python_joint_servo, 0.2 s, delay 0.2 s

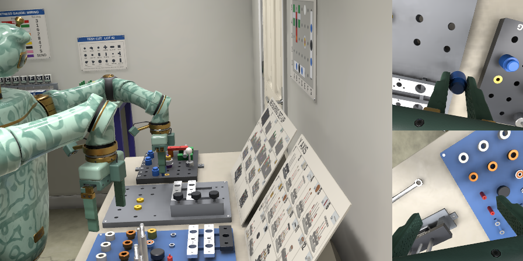R joints 124 53 -100 114 144 -114 107, 447 -238 167, 0 0 -100, 17 99 0, 110. L joints 111 68 -104 116 124 -102 86, 440 328 59, -1 -1 -100, -12 99 -1, 24. Torso joints 270. Base. Camera 785 -1147 599, -15 95 -27, 99 14 -6
right.servo_j([2.165, 0.925, -1.739, 1.984, 2.521, -1.985, 1.872])
right.gripper.move(0.110)
left.servo_j([1.942, 1.190, -1.815, 2.025, 2.171, -1.785, 1.497])
left.gripper.move(0.024)
torso.move(0.270)
base.move(0.000, 0.000, 0.000)

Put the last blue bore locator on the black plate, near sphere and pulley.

left.servo_j([1.890, 1.249, -1.781, 1.797, 2.159, -1.796, 1.221])
left.gripper.move(0.000)
